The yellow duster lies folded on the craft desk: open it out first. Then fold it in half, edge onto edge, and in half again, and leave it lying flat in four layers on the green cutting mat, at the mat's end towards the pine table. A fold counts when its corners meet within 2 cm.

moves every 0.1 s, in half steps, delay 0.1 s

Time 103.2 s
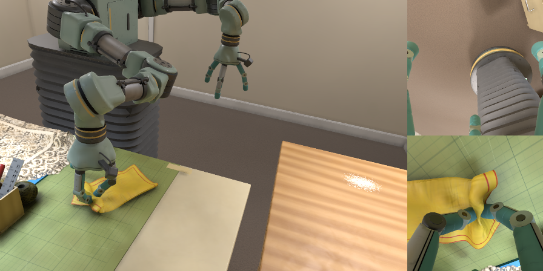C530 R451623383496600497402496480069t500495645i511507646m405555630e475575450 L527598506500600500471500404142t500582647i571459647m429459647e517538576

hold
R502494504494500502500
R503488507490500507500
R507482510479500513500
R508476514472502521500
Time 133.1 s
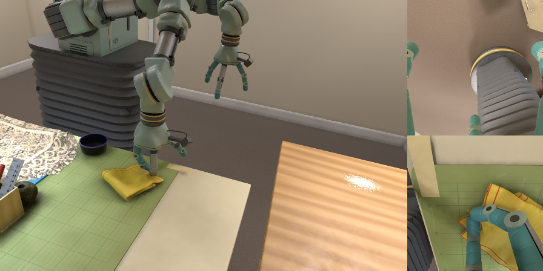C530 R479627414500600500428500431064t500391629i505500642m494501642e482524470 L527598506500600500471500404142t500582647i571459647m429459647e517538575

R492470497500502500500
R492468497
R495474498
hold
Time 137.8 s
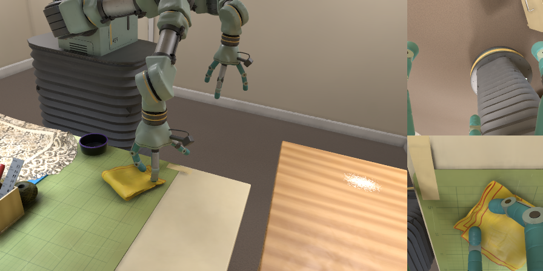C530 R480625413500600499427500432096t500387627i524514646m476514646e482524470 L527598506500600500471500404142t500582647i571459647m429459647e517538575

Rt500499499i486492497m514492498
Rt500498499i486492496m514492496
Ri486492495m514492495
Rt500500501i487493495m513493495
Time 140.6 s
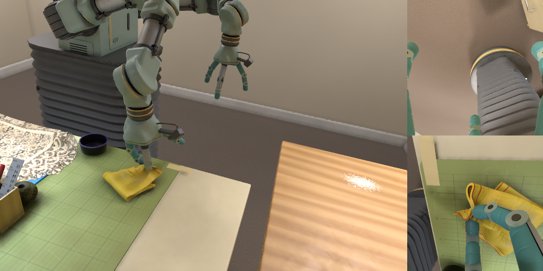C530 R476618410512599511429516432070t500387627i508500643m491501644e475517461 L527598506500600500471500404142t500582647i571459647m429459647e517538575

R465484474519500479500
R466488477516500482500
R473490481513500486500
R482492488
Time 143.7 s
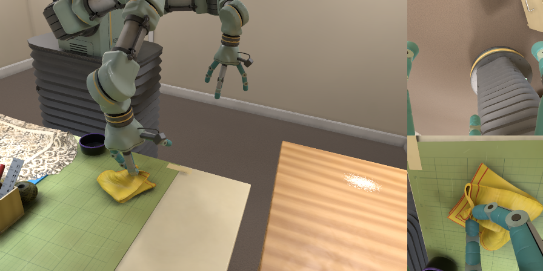C530 R469620405512599512429517432070t500387627i508500643m491501644e470517452 L527599506500600500471500404142t500582647i571459647m429459647e517538576

R510516513483500516500
R506514508488500514500
R502510506
hold
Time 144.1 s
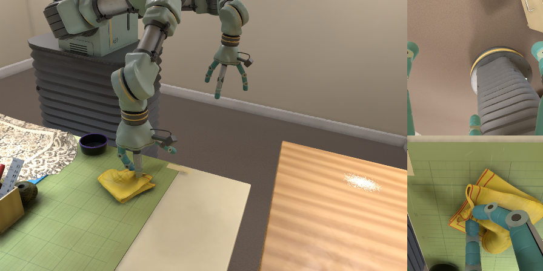C530 R471623407502600502428502431070t500387627i508500643m491501644e478521462 L527599506500600500471500404142t500582647i571459647m429459647e517538575

R499500503498500501500
hold
hold
hold
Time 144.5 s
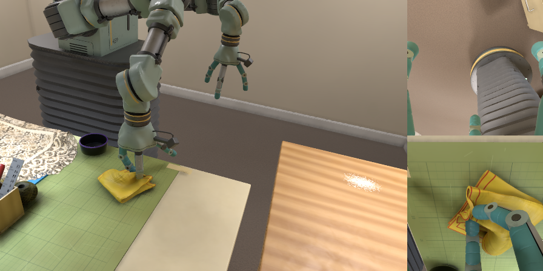C530 R471624407500600500427500431070t500387627i508500643m491501644e479523464 L527598506500600500471500404142t500582647i571459647m429459647e517538575

hold
R499502503
R499508503
R499510503
hold
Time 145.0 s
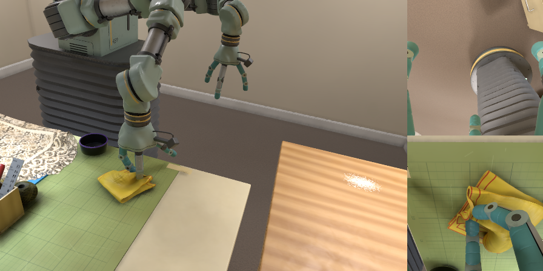C530 R471624407500600500427500431070t500387627i508500643m491501644e479523463 L527598506500600500471500404142t500582647i571459647m429459647e517538575

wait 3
R499500503
hold
hold
R499500503
hold
hold
Ri510511503m490510502
Ri510510502m491510501
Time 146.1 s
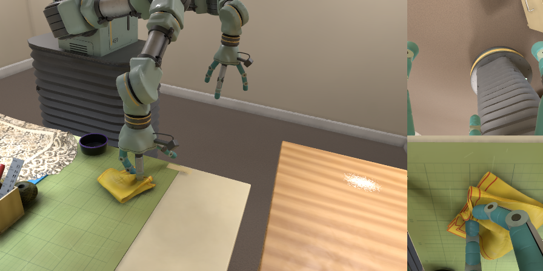C530 R472625407500600500427500431070t500387627i508500643m491500644e479524463 L527598506500600500471500404142t500582647i571459647m429459647e517538575

Ri511510502m489510502
Ri513508502m487509502
Ri514509503m485509503
Ri513508502m487508502
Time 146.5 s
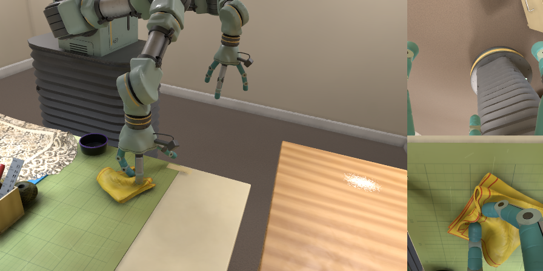C530 R472625407500600500427500431086t500387627i518510645m482510644e479524463 L527599506500600500471500404142t500582647i571459647m429459647e517538575

hold
Rt500500499
hold
Rt500499499
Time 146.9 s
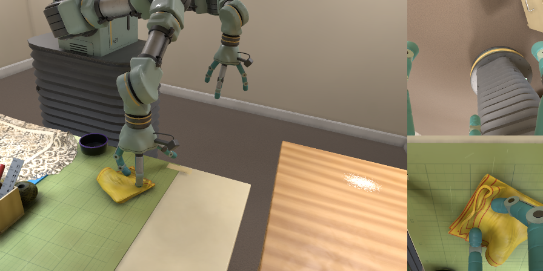C530 R472625407500600500427500431100t500387627i527516646m474515645e479524463 L527599506500600500471500404142t500582647i571459647m429459647e517538575

Rt500498499
hold
Rt500501501
hold
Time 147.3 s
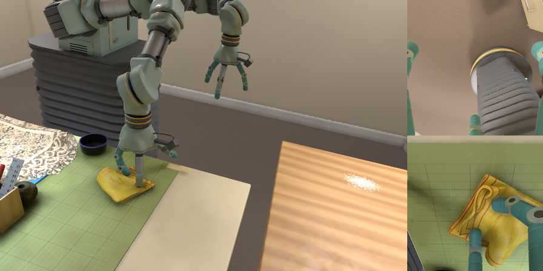C530 R472625407500600500427500431101t500387627i528517646m474516645e479524463 L527599506500600500471500404142t500582647i571459647m429459647e517538575

R497500503500502500500
R500500506500506500500
R506502508500512500500t500499499
R511502511500518500500
R514502513500524500500
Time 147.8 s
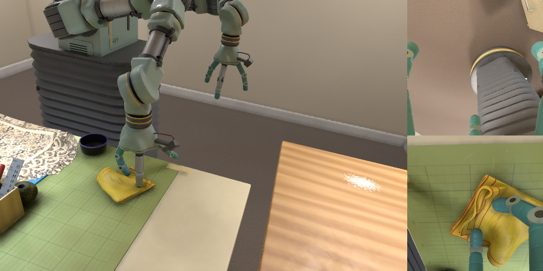C530 R472625408500600500425500434102t500387627i528517646m474517645e479524464 L527598506500600500471500404142t500582647i571459647m429459647e517538575

R515502515500524500500
R514502513502520499500
R509502511501512497500
hold
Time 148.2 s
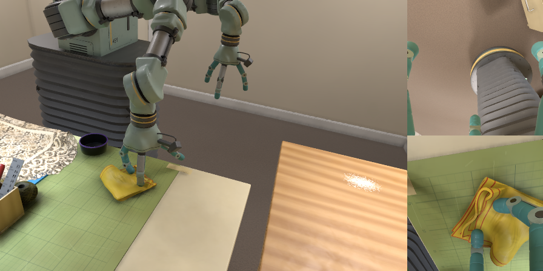C530 R475625409499600500417499444104t500386626i528518646m474519645e480524466 L527598506500600500471500404142t500582647i571459647m429459647e517538575

hold
hold
R502494506
R503484507
R506472508
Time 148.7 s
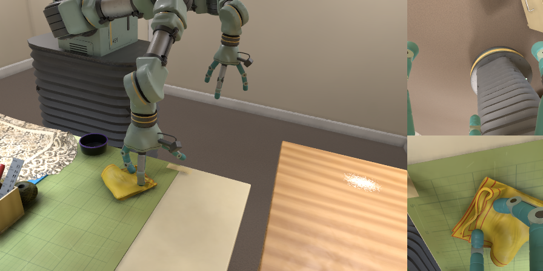C530 R475625409500600500417500445104t500386626i528518646m474519645e480524466 L527598506500600500471500404142t500582647i571459647m429459647e517538575

R507464510500502500500
R510456513
R513454516
R514456518
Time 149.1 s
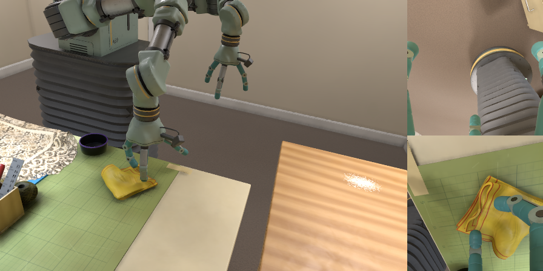C530 R476621411500600500416500445107t500386626i530518646m470518646e480521469 L527599506500600500471500404142t500582647i571459647m429459647e517538575

R513464516t500501500
R507476512
R503486507
Rt500497498
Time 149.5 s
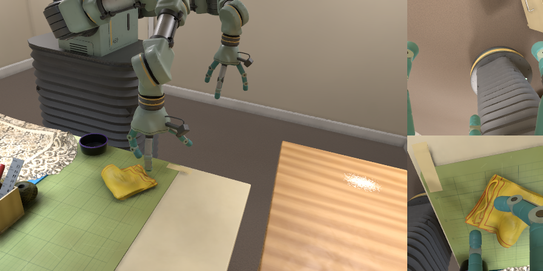C530 R479615413500600500416500445105t500389628i530518646m470518646e480518473 L527598506500600500471500404142t500582647i571459647m429459647e517538575

Rt500497498
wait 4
R501498502
hold
hold
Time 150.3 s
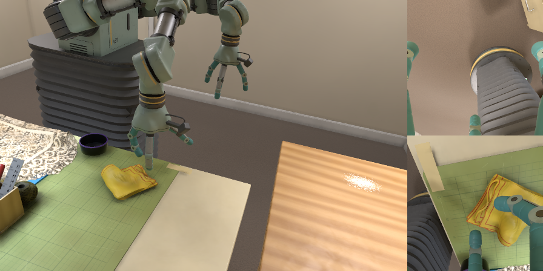C530 R479615413500600500416500445106t500387627i530518646m470518646e480518473 L527599506500600500471500404142t500582647i571459647m429459647e517538575

hold
hold
Ri519511500m509494502
Ri521512501m509494503
Ri522512500m509494502
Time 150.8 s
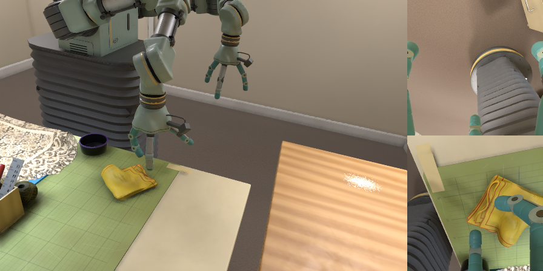C530 R479615413500600500416500445108t500387627i534520647m471517647e480518473 L527599506500600500471500404142t500582647i571459647m429459647e517538575

Ri522512497m512493499
Ri522512495m512493498
Ri521512493
Rt500501501i519511492
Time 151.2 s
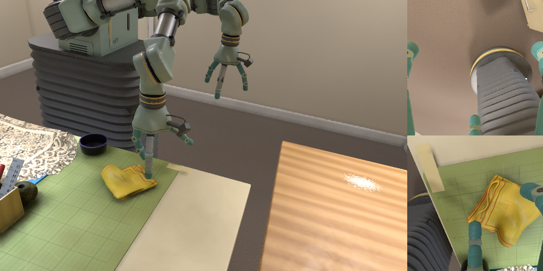C530 R479615413500600500416500445120t500387627i563536646m485509648e480518473 L527599506500600500471500404142t500582647i571459647m429459647e517538575

Ri515509493
Ri511507494
Rt500501500i509505495
Rt500501500i508504495
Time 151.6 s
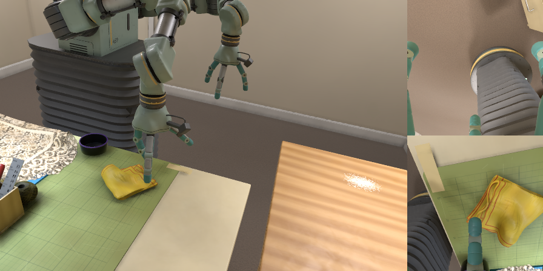C530 R479615413500600500416500445131t500388628i583548637m489506647e480518473 L527599506500600500471500404142t500582647i571459647m429459647e517538575

Rt500502501i507504496
Rt500502502i506504496
Rt500502501i504503497
R489498500499500498500i502501498
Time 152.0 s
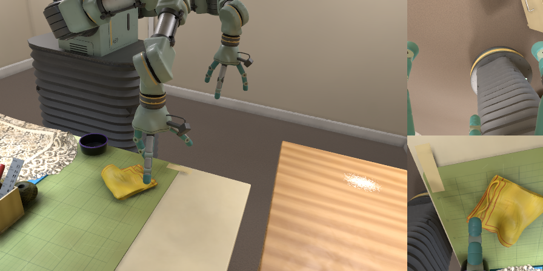C530 R479615413500600500416500445138t500390629i594554631m489506647e480518473 L527599506500600500471500404142t500582647i571459647m429459647e517538575

R473502498495500493500e493490488
R456506495493498488500
R440510491490498482500
R437514490490500482500
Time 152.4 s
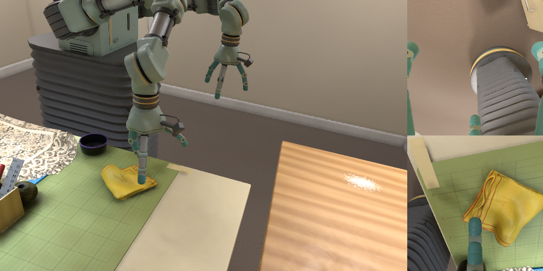C530 R475616412504600498417502445138t500391629i595555629m489506647e479516472 L527598506500600500471500404142t500582647i571459647m429459647e517538575

R443518489492500486500
R460520493494500492500
R476526495
R487528501499500498500
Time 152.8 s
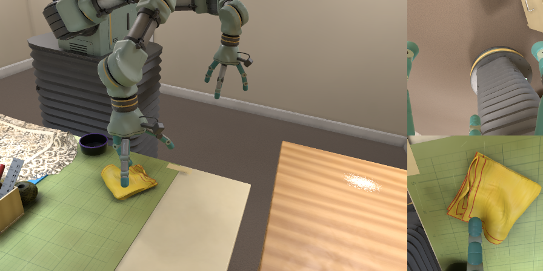C530 R467619410512599494417506445138t500391629i595555629m489506647e476514465 L527598506500600500471500404142t500582647i571459647m429459647e517538575

R495526504
R501520508
R507510512
R508504514
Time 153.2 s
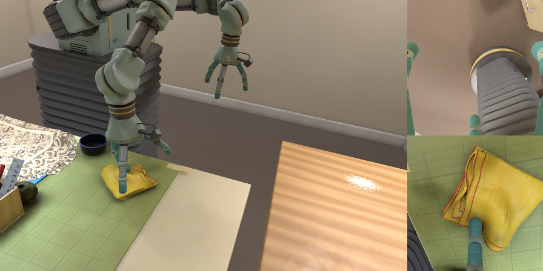C530 R467623411512599494417507445138t500391629i595555629m489506647e476516463 L527599506500600500471500404142t500582647i571459647m429459647e517538575

R507498512
hold
hold
hold
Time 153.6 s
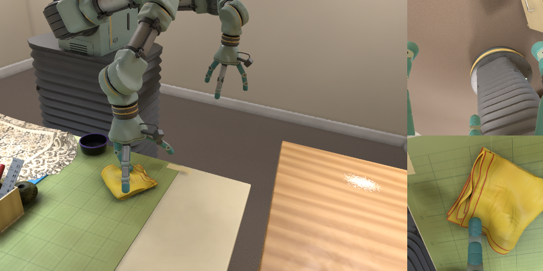C530 R468624412512599494417507445138t500391629i595555629m489506647e477517464 L527599506500600500471500404142t500582647i571459647m429459647e517538575

R502498504
R505498507
R508498509499500498500
R509498511
R507498512
R507496510
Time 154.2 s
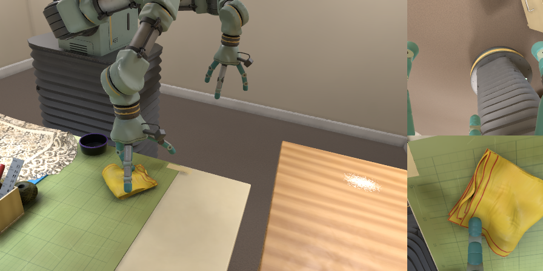C530 R469624413513599494417507445138t500391629i595555629m489506647e477517465 L527599506500600500471500404142t500582647i571459647m429459647e517538575

R504496509
hold
hold
hold
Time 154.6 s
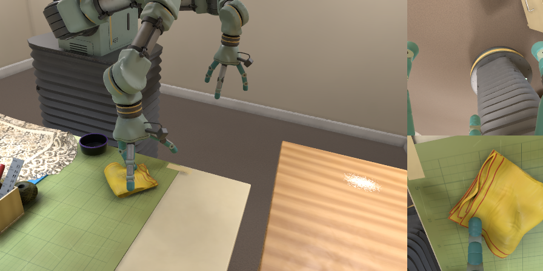C530 R470624414513599493417507445138t500391629i595555629m489506647e478517467 L527599506500600500471500404142t500582647i571459647m429459647e517538575

hold
R499490503497502503500
R496482502494504507500
R491470499492506508500
R481464497492506508500
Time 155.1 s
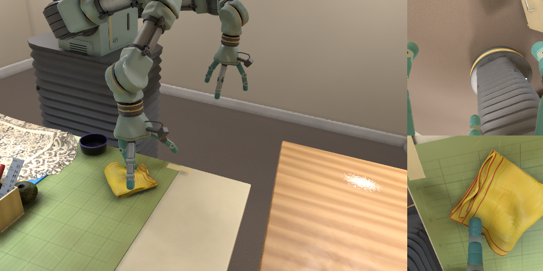C530 R470623414511599492416505446138t500391629i595555629m489506647e478517468 L527599506500600500471500404142t500582647i571459647m429459647e517538575

R470460491494504507500
R461464484
R454472478
R453482476
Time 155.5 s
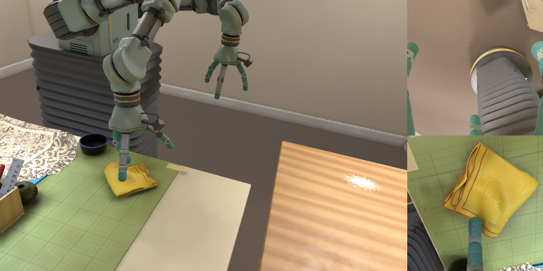C530 R466617412507599489415500447138t500391629i595555629m489506647e478514471 L527598506500600500471500404142t500582647i571459647m429459647e517538575

R456492477
R462496481
R474498489
hold
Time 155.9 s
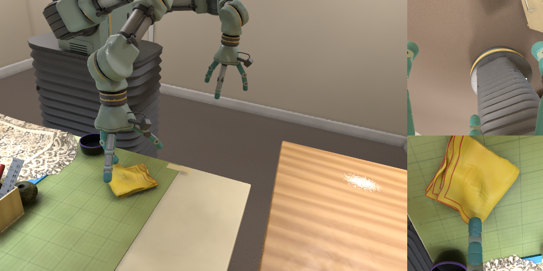C530 R459616408507599489415500447138t500391629i595555629m489506647e475513466 L527599506500600500471500404142t500582647i571459647m429459647e517538575

hold
hold
Rt500517513
Rt500527517
Rt500526515
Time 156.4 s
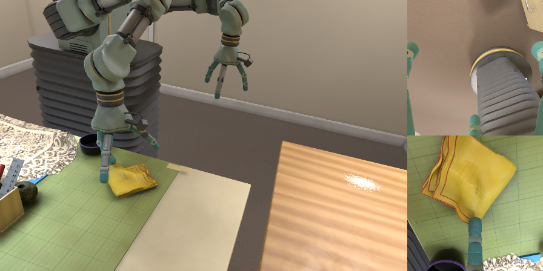C530 R458616408507599489415500447135t500395632i595555629m489506647e475513465 L527599506500600500471500404142t500582647i571459647m429459647e517538575

Rt500528511
Rt500523507
Rt500518504
Rt500512501
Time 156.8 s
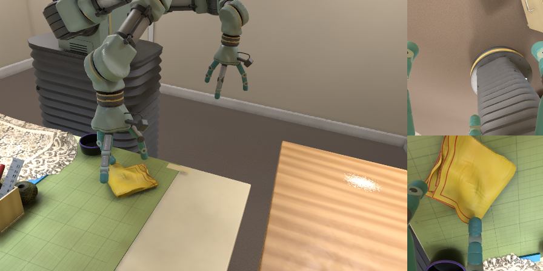C530 R458616408507599489415500447111t500431651i595555629m489506647e475513465 L527599506500600500471500404142t500582647i571459647m429459647e517538575

Rt500510499
Rt500510498
Rt500511497
Rt500512497
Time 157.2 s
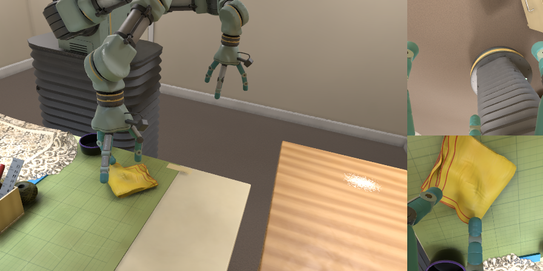C530 R458616408507599489415500447100t500449650i595555629m489506647e475513465 L527599506500600500471500404142t500582647i571459647m429459647e517538575

Rt500510497
hold
hold
R502504504499500498500
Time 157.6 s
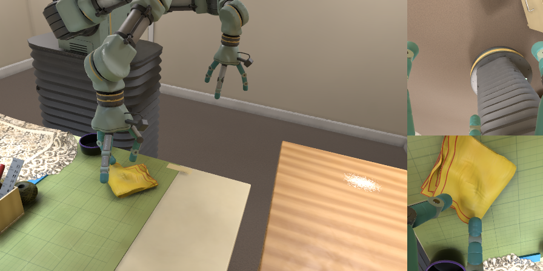C530 R458616408507599489415500447092t500460647i595555629m489506647e475513465 L527599506500600500471500404142t500582647i571459647m429459647e517538575

R504512505
R504518505e504514494
R502518506e504514494
R502518504e503512492
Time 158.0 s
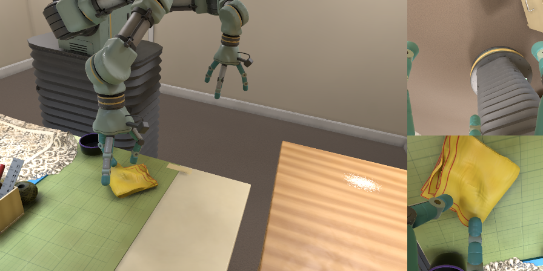C530 R459618408508599489415500447092t500460647i595555629m489506647e475514464 L527599506500600500471500404142t500582647i571459647m429459647e517538575

R499516503
R499518503
R499516503
R499516503
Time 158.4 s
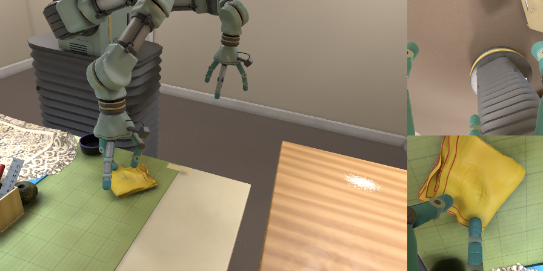C530 R459622408508599488415500447092t500460647i595555629m489506647e475515463 L527598506500600500471500404142t500582647i571459647m429459647e517538575

R499516503
hold
hold
hold
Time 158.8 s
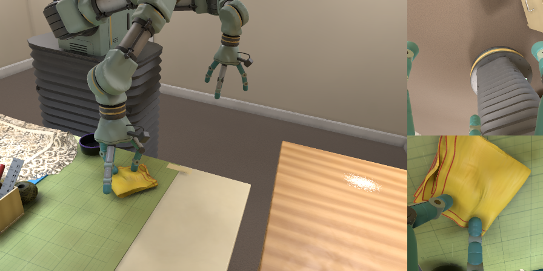C530 R459624408508599488415500447091t500460647i595555629m490506647e476518462 L527599506500600500471500404142t500582647i571459647m429459647e517538575

hold
R499502503
R499504503498500501500
hold
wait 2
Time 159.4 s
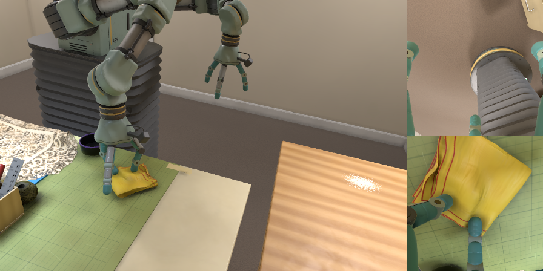C530 R459625408507599488415500447091t500460647i595555629m491506646e476518462 L527598506500600500471500404142t500582647i571459647m429459647e517538575

Rt500489500
Rt500487500
hold
hold
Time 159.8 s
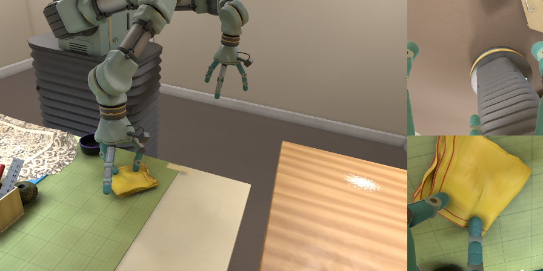C530 R459625408507599488415500447096t500452647i595555629m491505646e476518462 L527598506500600500471500404142t500582647i571459647m429459647e517538575

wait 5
R499490503
R499478503
R499464503
R497452503
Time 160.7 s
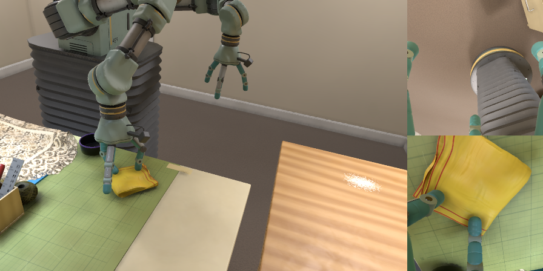C530 R459624408507599488415500447099t500448647i595555629m490505646e476518463 L527599506500600500471500404142t500582647i571459647m429459647e517538575

R495436504
R493428503
R493442503
R494466502
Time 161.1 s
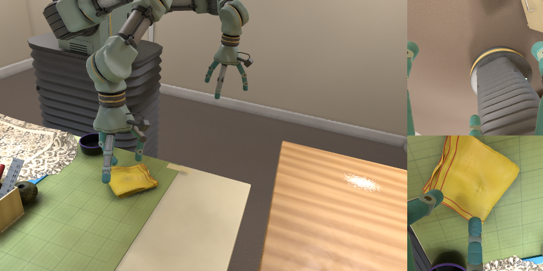C530 R459615409507599488415500447100t500448647i595555629m490506647e475512466 L527598506500600500471500404142t500582647i571459647m429459647e517538575

hold
hold
hold
Re493492494
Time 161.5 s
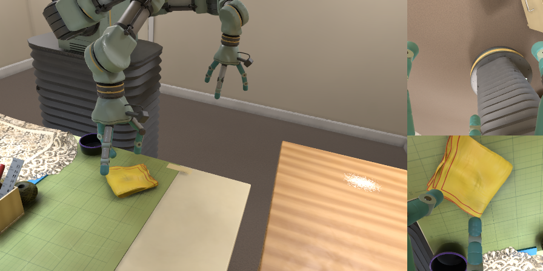C530 R458612409507599488415500447100t500448647i595555629m490506647e474509467 L527599506500600500471500404142t500582647i571459647m429459647e517538575

Re478476483
Re463462474
R497498503e456458469
R500490504t500495500i458476518m471517502e460460478
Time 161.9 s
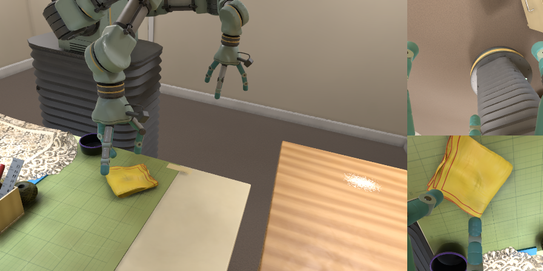C530 R458612409507599488415500447100t500448647i595555629m490506647e471506465 L527599506500600500471500404142t500582647i571459647m429459647e517538575

R504476509t500487500i464479518m453527500e476468499
R511458517t500479500i477487511m452528499e490472528
R521438528t500478500i504502502m462522497e502470556
R533428542t500486500
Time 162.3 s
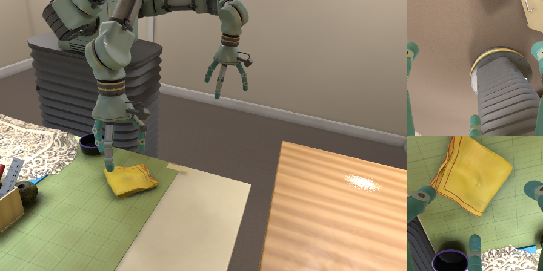C530 R459608410507599488415500447122t500430647i563536647m444532649e465498466 L527599506500600500471500404142t500582647i571459647m429459647e517538575

R549432560503500503500t500493500m490506498
R561446576508500503500t500496500i501501500
R571460590511500506500
R575470596511500506500
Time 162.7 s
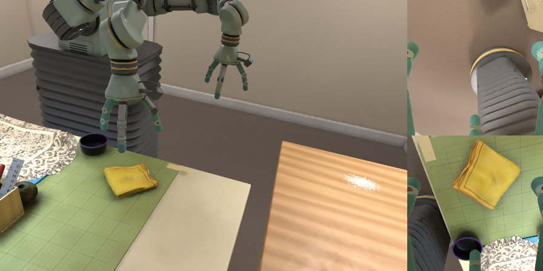C530 R466599417506599489415500447142t500419647i571541647m429541647e467495478 L527598506500600500471500404142t500582647i571459647m429459647e517538575

R579476599511500506500e519510596
R576478598509500507500e509504583
R572478593511500506500e495492561
R563480582509500505500e487484540
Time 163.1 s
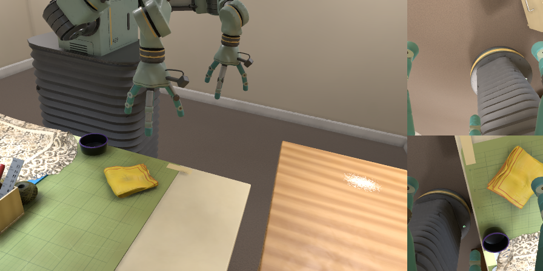C530 R478595433503600495415500447142t500417647i571541647m429541647e470495494 L527599506500600500471500404142t500582647i571459647m429459647e517538575

R549482564508500503500e484482518
R533488542e486484504
R516492523
hold
